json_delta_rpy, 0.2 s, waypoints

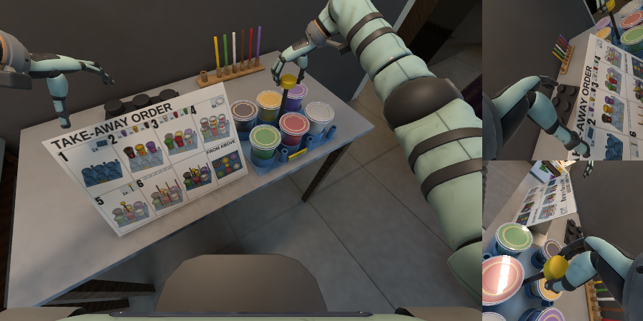R 620 -133 238, 0 0 -100, -1 100 0, 45, tips 13 7 105, 20 65 106, 5 63 106. L 417 294 325, 0 -1 -100, -97 24 0, 81, tips 13 24 95, 18 -102 96, 3 -103 97. Base. Head 0 52. Camera 110 1 584, 55 0 -83, 0 -100 0

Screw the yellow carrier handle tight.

{"right": {"position": {"x": 0.1, "y": 0.2, "z": -0.3}, "rotation": {"roll": 0.0, "pitch": 0.0, "yaw": -0.7}, "grip": 0.49, "thumb": {"thumb_x": -0.5, "thumb_y": 0.6, "thumb_z": 0.0}, "index": {"index_x": 0.0, "index_y": -6.1, "index_z": 0.0}, "middle": {"middle_x": 0.0, "middle_y": -3.5, "middle_z": -0.5}}, "left": {"position": {"x": -0.1, "y": -0.1, "z": 0.0}, "thumb": {"thumb_x": 0.0, "thumb_y": 0.2, "thumb_z": -0.1}, "index": {"index_x": -0.3, "index_y": 0.2, "index_z": 0.2}, "middle": {"middle_x": 0.4, "middle_y": 0.1, "middle_z": 0.4}}}
